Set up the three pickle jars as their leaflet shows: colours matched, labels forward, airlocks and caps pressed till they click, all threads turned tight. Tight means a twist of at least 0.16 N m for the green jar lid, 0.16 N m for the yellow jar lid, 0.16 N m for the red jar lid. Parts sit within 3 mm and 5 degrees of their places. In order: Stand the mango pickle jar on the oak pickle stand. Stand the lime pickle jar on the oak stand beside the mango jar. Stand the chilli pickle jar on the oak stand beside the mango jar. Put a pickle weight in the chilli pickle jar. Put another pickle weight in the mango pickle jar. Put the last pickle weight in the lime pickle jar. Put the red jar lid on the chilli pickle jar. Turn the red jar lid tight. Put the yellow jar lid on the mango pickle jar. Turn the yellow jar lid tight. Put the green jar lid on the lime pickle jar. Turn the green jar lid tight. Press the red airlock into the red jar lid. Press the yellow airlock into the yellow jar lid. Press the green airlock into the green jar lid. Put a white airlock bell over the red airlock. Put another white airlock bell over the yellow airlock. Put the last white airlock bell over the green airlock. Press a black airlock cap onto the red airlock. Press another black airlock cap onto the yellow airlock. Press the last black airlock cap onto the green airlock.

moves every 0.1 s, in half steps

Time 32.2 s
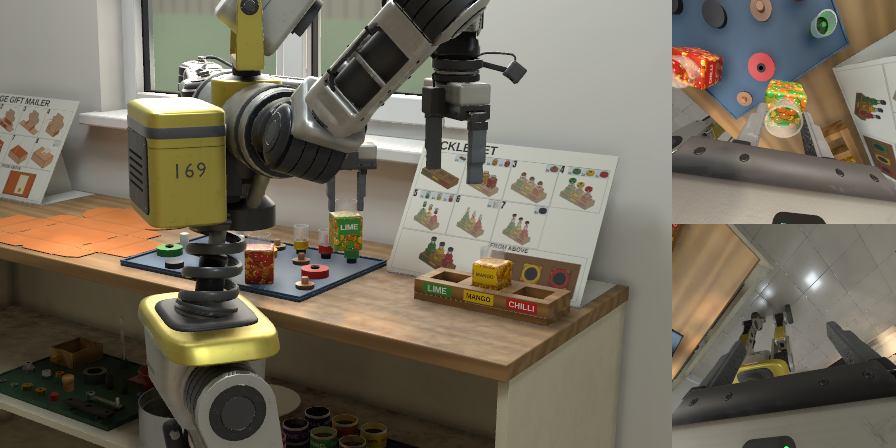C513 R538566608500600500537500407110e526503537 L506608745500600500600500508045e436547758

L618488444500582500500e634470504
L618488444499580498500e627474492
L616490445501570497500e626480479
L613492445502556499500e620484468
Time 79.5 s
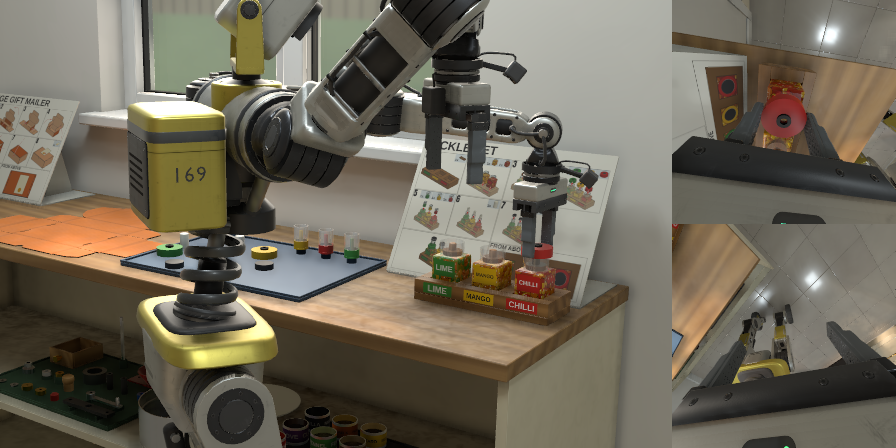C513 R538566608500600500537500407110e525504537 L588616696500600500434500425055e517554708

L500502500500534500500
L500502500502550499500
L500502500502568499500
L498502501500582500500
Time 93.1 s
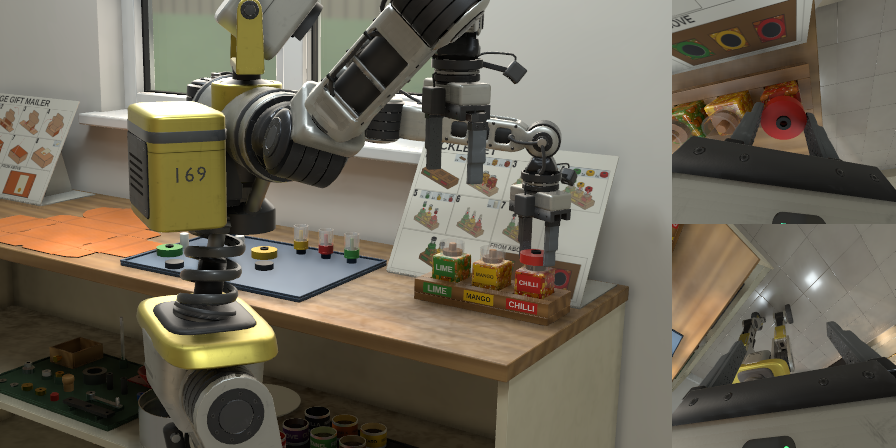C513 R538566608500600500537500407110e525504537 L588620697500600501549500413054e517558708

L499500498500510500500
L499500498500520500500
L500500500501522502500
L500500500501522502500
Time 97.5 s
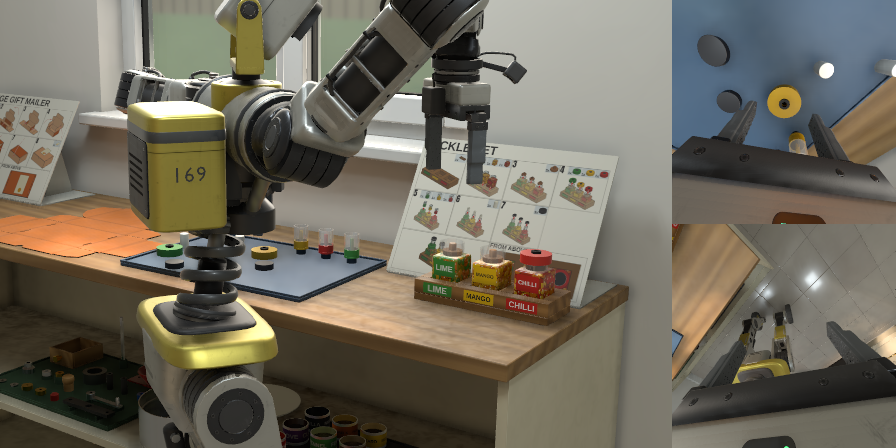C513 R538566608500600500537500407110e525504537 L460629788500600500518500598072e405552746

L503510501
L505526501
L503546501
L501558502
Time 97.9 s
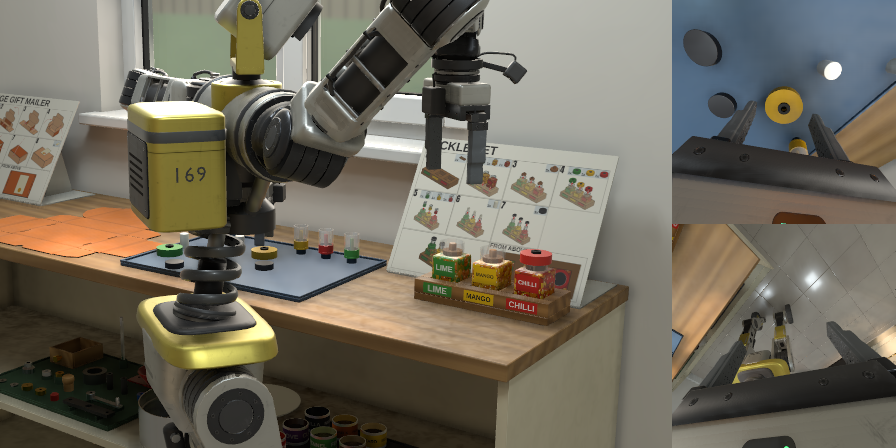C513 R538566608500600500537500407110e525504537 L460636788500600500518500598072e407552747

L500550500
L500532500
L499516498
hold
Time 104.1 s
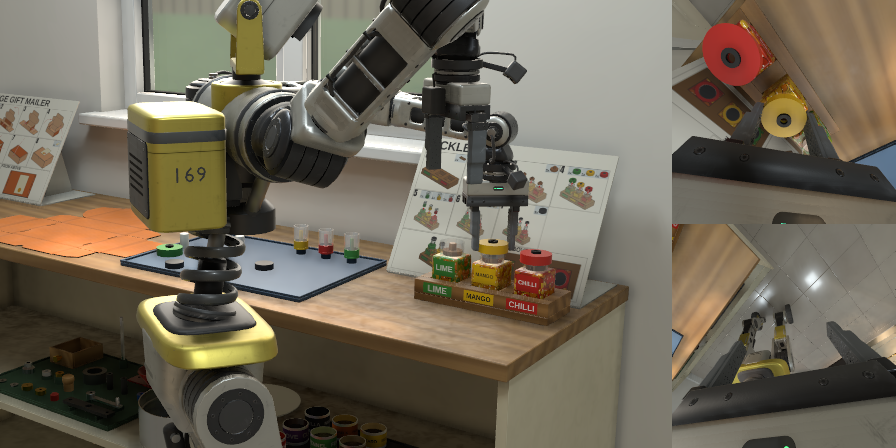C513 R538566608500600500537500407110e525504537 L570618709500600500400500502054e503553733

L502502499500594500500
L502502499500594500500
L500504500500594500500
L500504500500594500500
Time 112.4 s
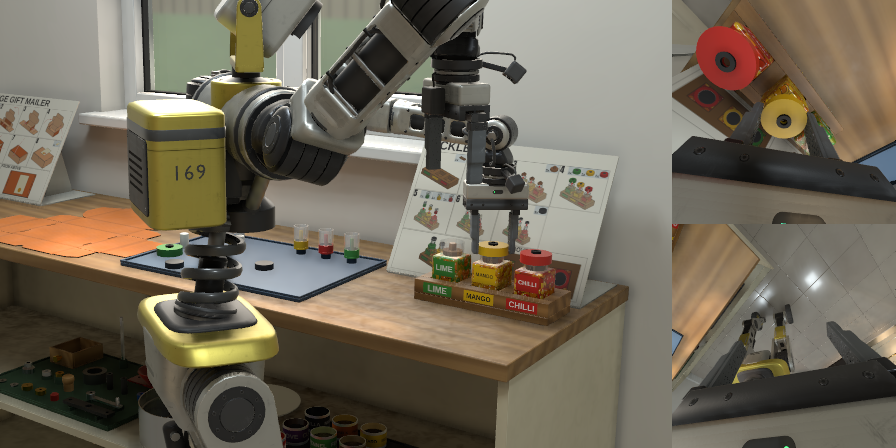C513 R538566608500600500537500407110e525503537 L570619709500600500400500506055e503557733

L500506500500556500500
L500506500500538500500
L500506500500532500500
L500506500500530500500
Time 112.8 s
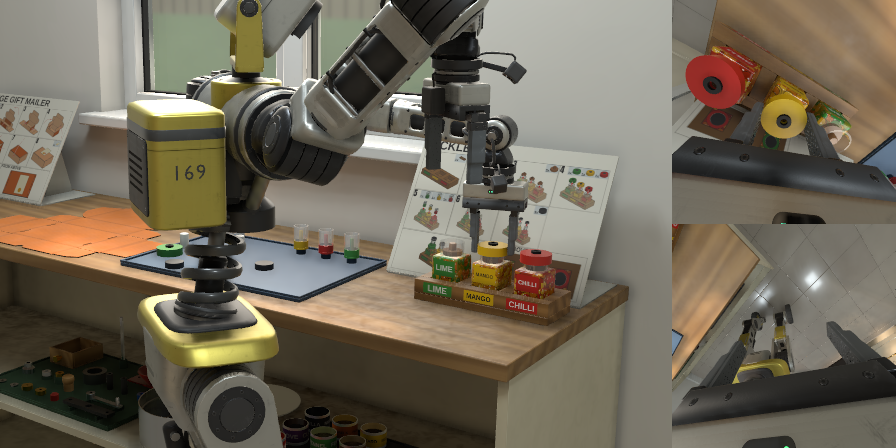C513 R538566608500600500537500407110e525503537 L570619709500600500406500535055e503557733

L500504500500532500500
L500504500500532500500
L500506500500546500500
L500504500500570500500
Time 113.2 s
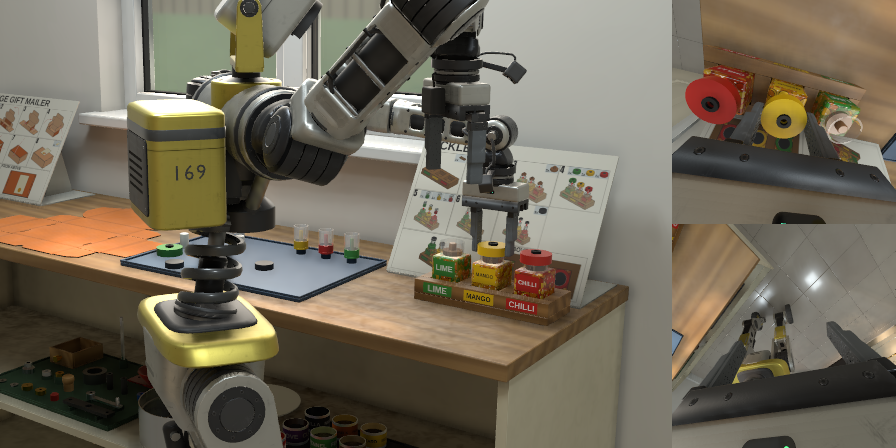C513 R538566608500600500537500407110e525503537 L570619709500600500422500562055e503557733

L500504500500580500500
L500506500500562500500
L500506500500542500500
L502504499500534500500
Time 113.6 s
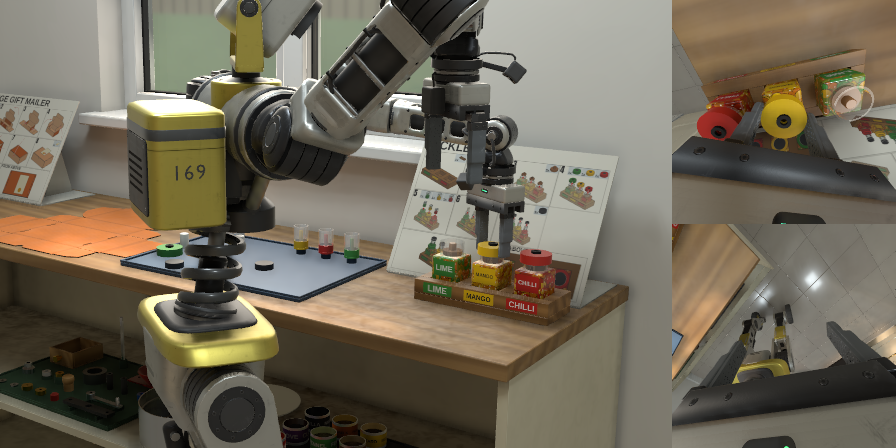C513 R538566608500600500537500407110e525503537 L570620709500600500454500589055e503557733

L502506499500532500500
L500506500500532500500
L500506500500532500500
L502504499500538500500
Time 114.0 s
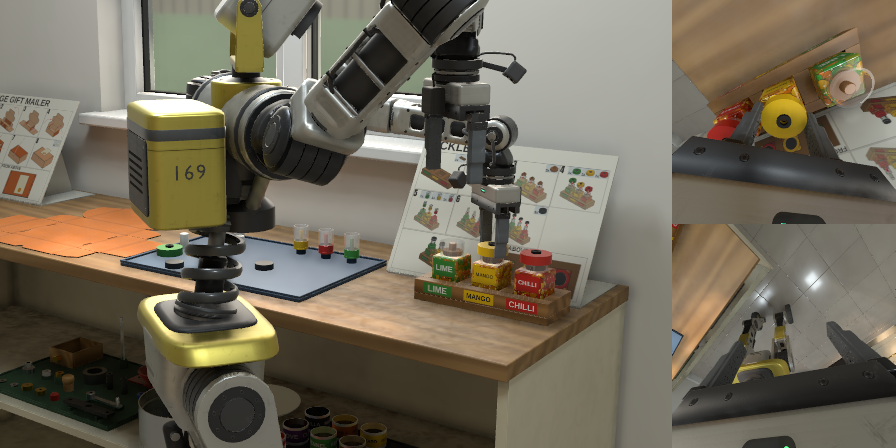C513 R538566608500600500537500407110e525503537 L570620709500600500477500597055e503557733

L502504499500562500500
L502506499500584500500
L502506499500594500500
L502504499500596500500
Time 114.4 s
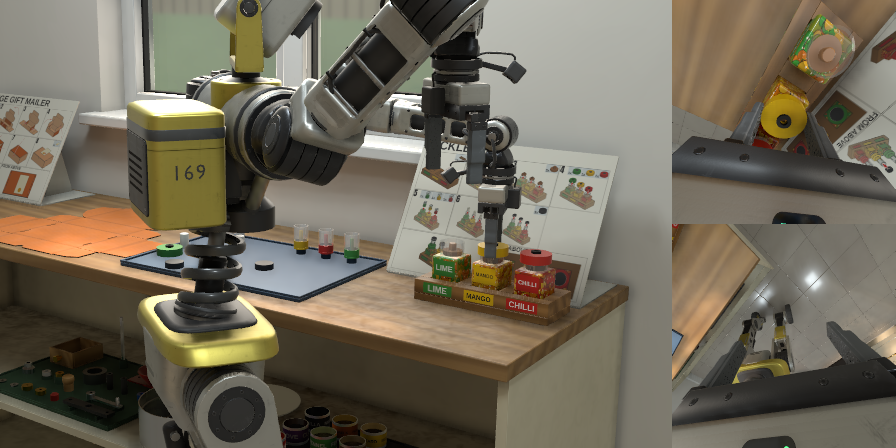C513 R538566608500600500537500407110e525503537 L570620709500600500537500593055e503557733

L502504499500580500500
L500504500499554498500
L500504500499536498500
L502506499500532500500
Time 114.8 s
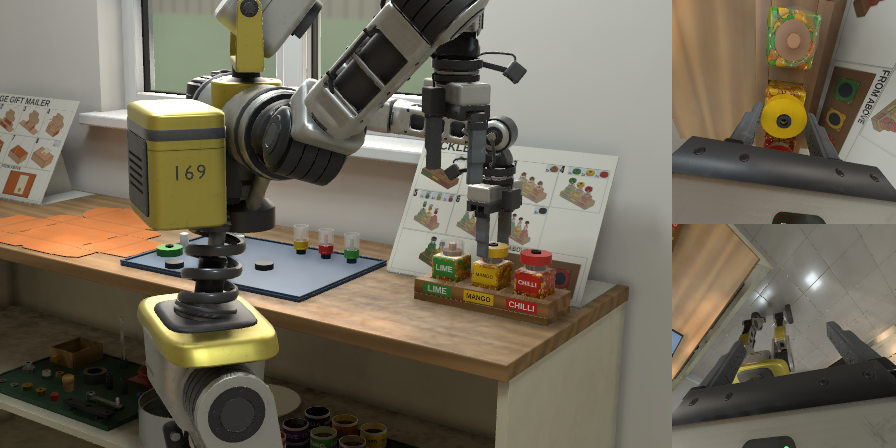C513 R538566608500600500537500407110e525503537 L570620709500600500570500572055e503557733

L502506499500532500500
L502506499500532500500
L502506499500530500500
L502506499500530500500
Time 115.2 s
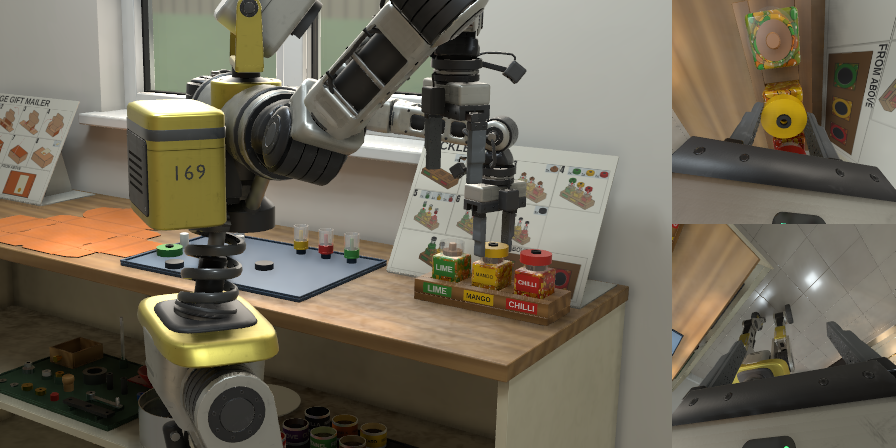C513 R538566608500600500537500407110e525503537 L570620709500600500584500554055e503557733

L502506499500532500500
L502506499500532500500
L500500500500490500500
hold
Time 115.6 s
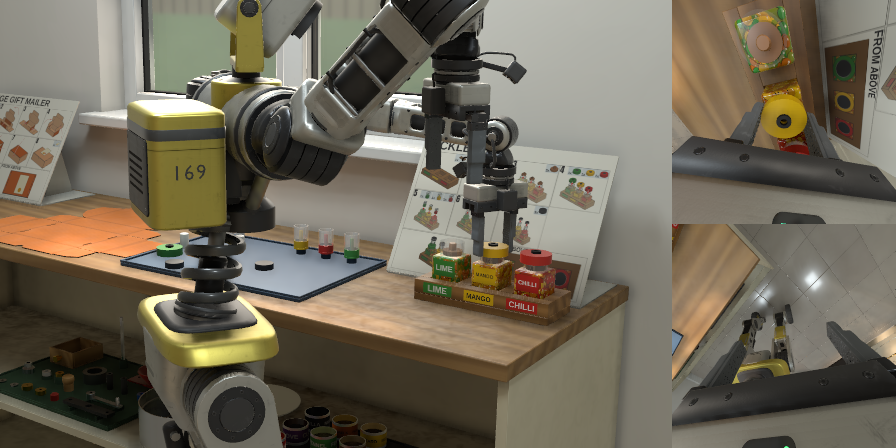C513 R538566608500600500537500407110e525503537 L570620709500600500587500549055e503557733

hold
hold
hold
L501500502500510500500
L501500502500520500500
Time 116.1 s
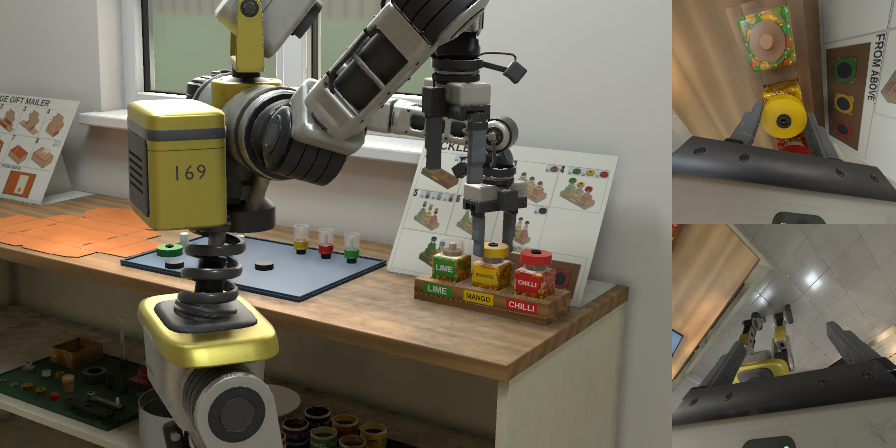C513 R538566608500600500537500407110e525503537 L570620709500600500588500547055e503557733

L500500500500522500500
L500500500500520500500
L500500500500514500500
hold
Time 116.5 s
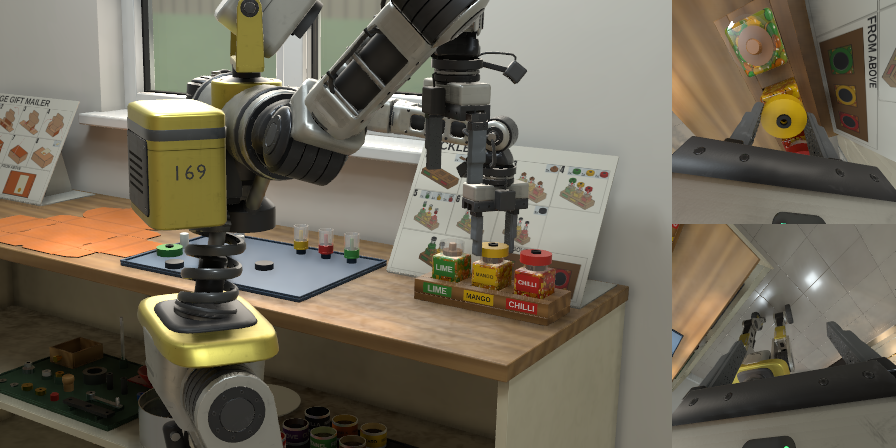C513 R538566608500600500537500407110e525503537 L570620709500600500594500535055e503557733

hold
L500500500500504500500
L500502500500524500500
L500504500500546500500
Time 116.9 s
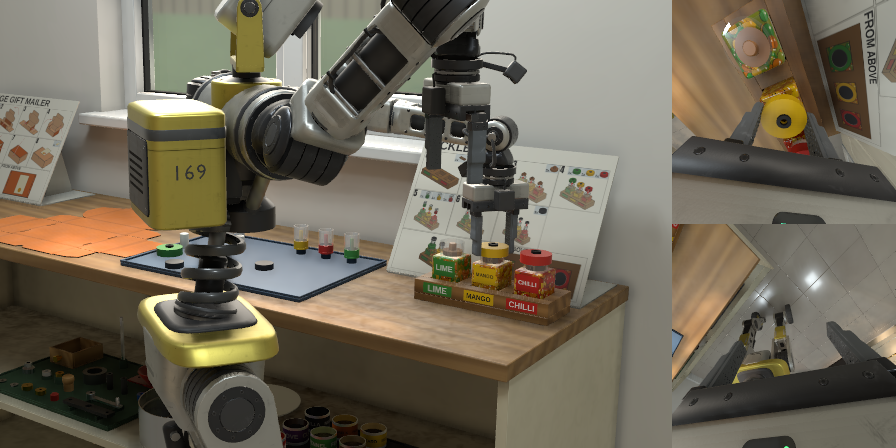C513 R538566608500600500537500407110e525503537 L570620709500600500596500527055e503557733

L500506500500566500500
L500508500500580500500
L500508500500588500500
L500506500500590500500
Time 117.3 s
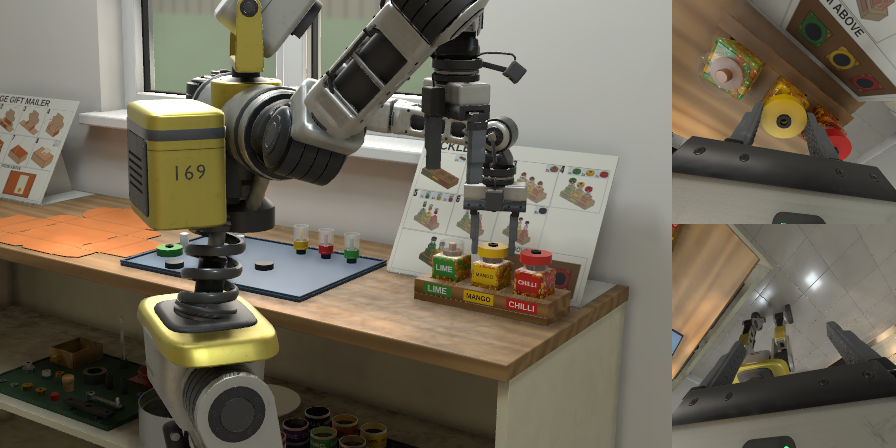C513 R538566608500600500537500407110e525503537 L570620709500600500596500472055e503557733

L500506500500590500500
L500506500500584500500
L500500500500476500500
hold
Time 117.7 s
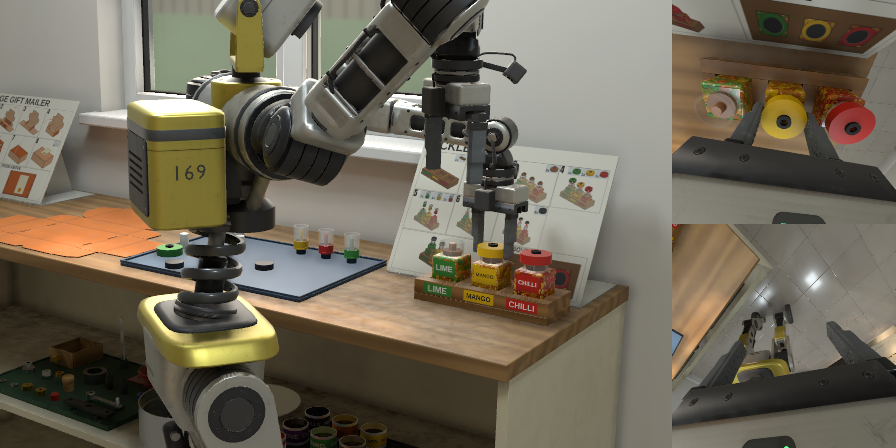C513 R538566608500600500537500407110e525503537 L570620709500600500582500443054e503557733

hold
hold
hold
L500500500500508500500
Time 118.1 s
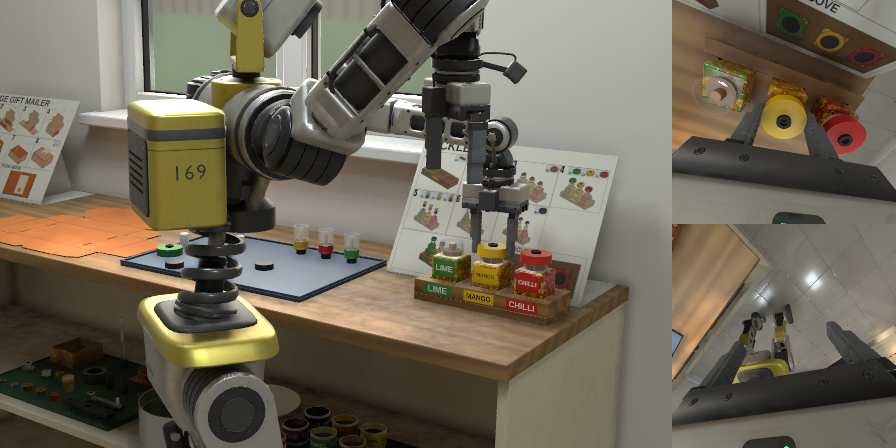C513 R538566608500600500537500407110e525503537 L570620709500600500587500451054e503557733

L500500500500518500500
L500500500500522500500
L500500500500522500500
hold
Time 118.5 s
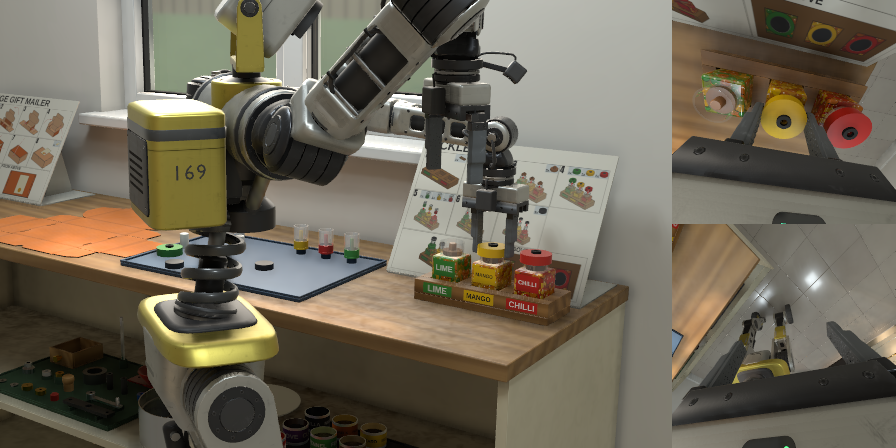C513 R538566608500600500537500407110e525503537 L570620709500600500579500439054e503557733

L500500500500506500500
hold
hold
L500500500500502500512
hold
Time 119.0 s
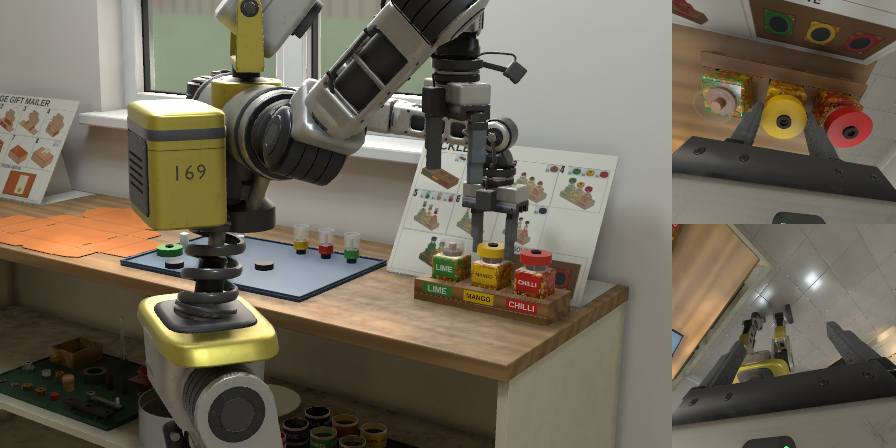C513 R538566608500600500537500407110e525503537 L570620709500600500579500439060e503557733

hold
hold
L500490500
L500474500
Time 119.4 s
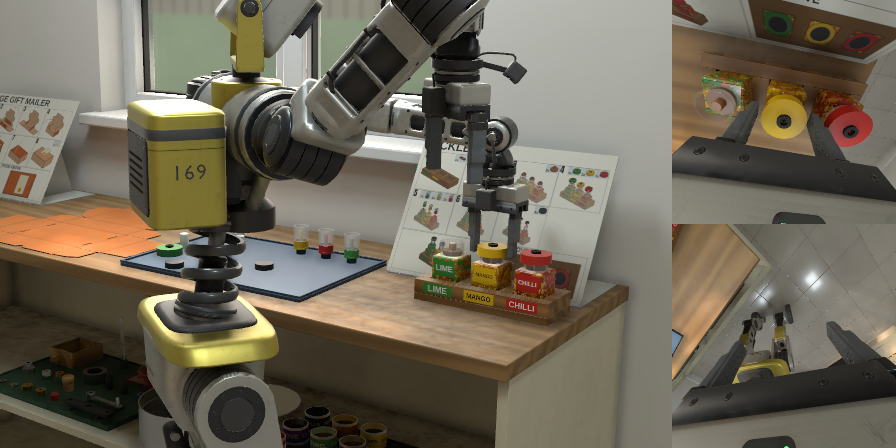C513 R538566608500600500537500407110e525503537 L570619709500600500578500438066e503557733

L491460505
L473452513
L444458527500496500506
L414474542500492500500
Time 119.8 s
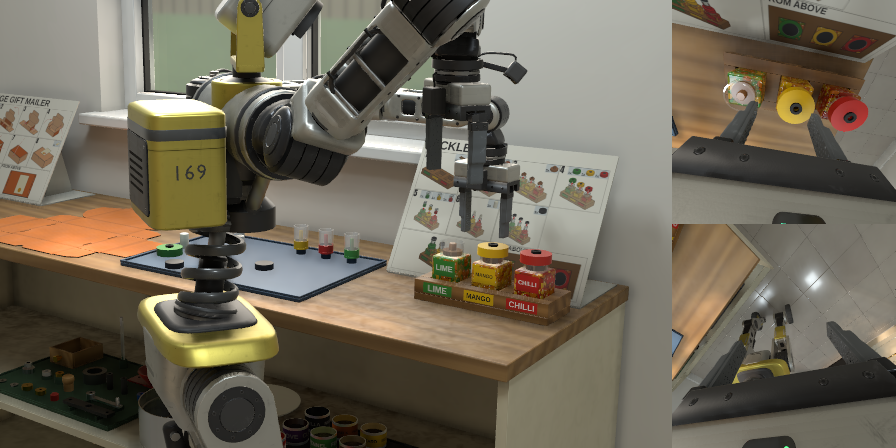C513 R539566608500600500537500407110e525503537 L564610712500600500579500439072e497552739

L396492552498488501500
L388502554499482503500
L386510554501478502500
L386512554501472502500
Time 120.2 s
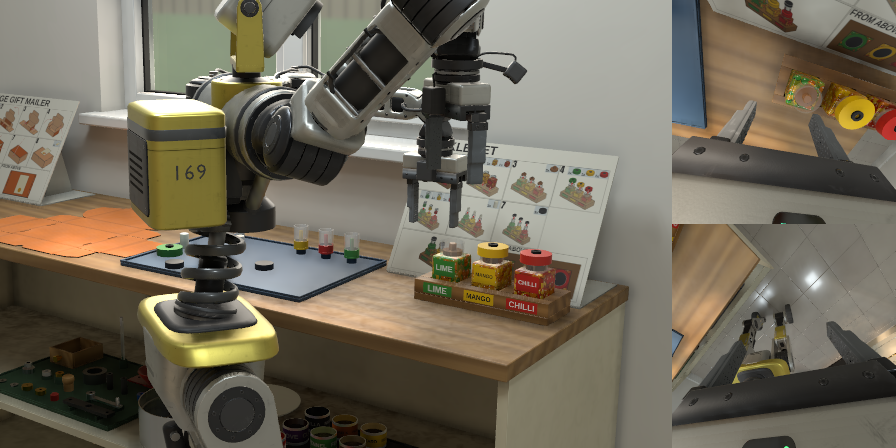C513 R538566608500600500537500407110e525503537 L541610724501600500586500449072e475552753

L387514555498468501500
L387514555498468501500
L387512555501466502500
L387512555501466502500
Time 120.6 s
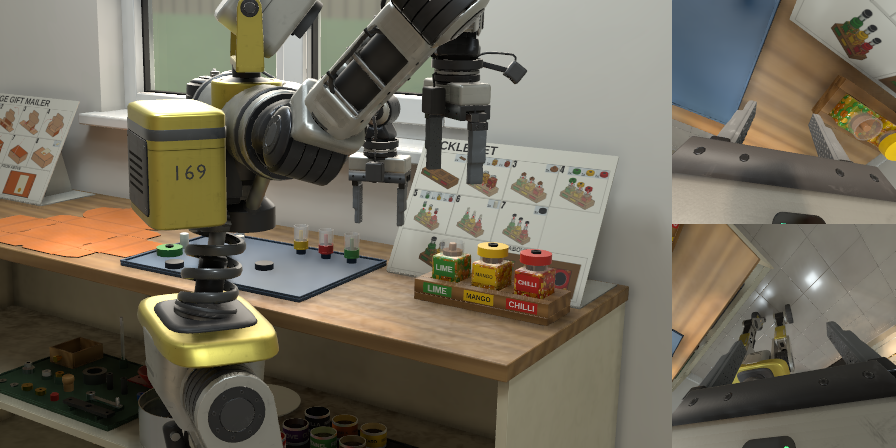C513 R538566608500600500537500407110e525503537 L516612736500600500596500472072e448553759

L388512554498466501500
L388512554498466501500
L387512553501466502500
L387512553501466502500
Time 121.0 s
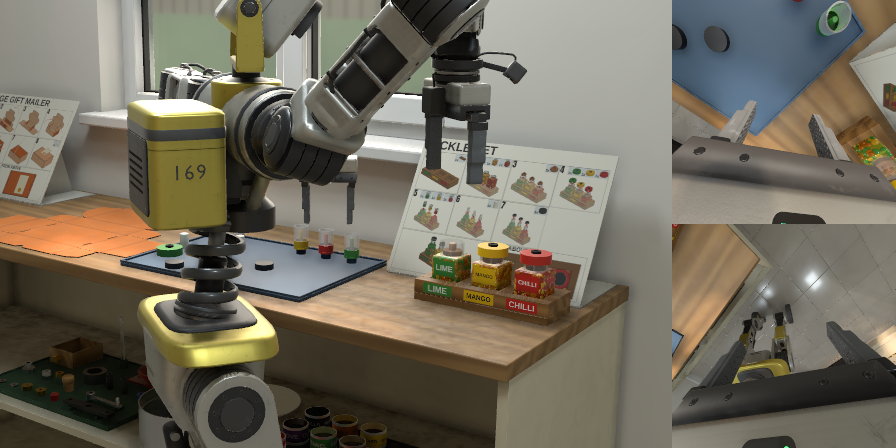C513 R538566608500600500537500407110e525503537 L492615748500600500600500497072e420551754

Re501500502 L387512555501466502500e396494447
L388512554500466500500
L388512554500466500500
L387512555501466502500
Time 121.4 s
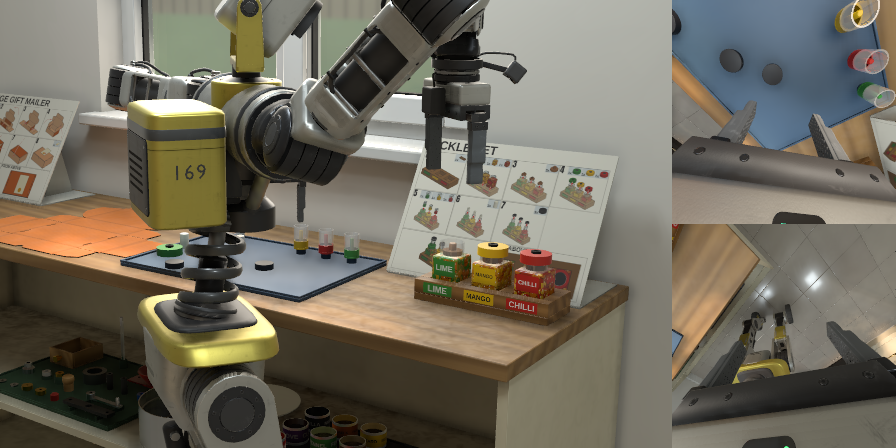C513 R538566608500600500537500407110e525503537 L467618761500600500597500523072e399549741

L388510554501466502500e442494443
L388510554500466500500e454500448
L388512554500470500500e462498453
L388512554500472500500e471498461
